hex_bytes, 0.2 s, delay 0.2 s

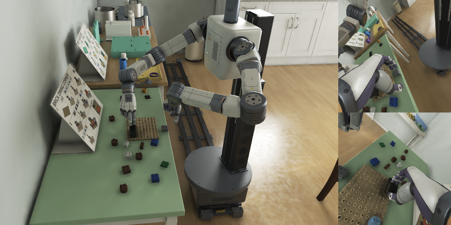R -159 841 1246, 1 100 0, 10 0 -100, 26, tips 15 25 124, 23 66 125, 6 66 125, -10 42 56, -22 42 51. L 48 805 1225, 0 100 0, 14 0 -99, 53, tips 15 -13 124, 23 -81 125, 6 -81 125, -10 -40 66, -21 -39 59. Base. Camera 918, 1 53 85, 100 -3 0

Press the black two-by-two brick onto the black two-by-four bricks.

7FA80581A800800800E1F800800800800800800800800800800800800800800800800800800800800800722800800800800800800800800800800800800800800800800800800
